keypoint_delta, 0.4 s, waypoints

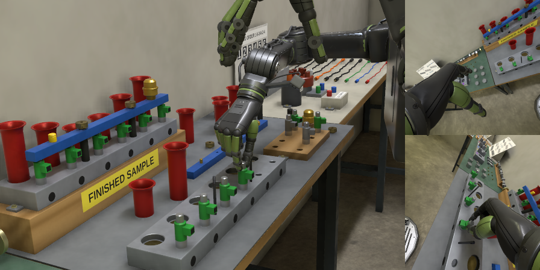R 67 420 1098, 1 100 -3, -64 -2 -77, 2, tips 15 34 124, 16 57 125, 7 45 63, -10 43 56, -22 42 51. L 89 123 716, 0 100 0, 97 0 -24, 96, tips 15 12 123, 21 -106 124, 4 -106 125, -13 -107 122, -28 -104 102. Base. Camera 519, -1 30 95, 100 4 0

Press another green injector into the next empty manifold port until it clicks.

R501521500498499498504499505t501514495i502486495m500500500r500500500l500500500 L501500500 B500500500
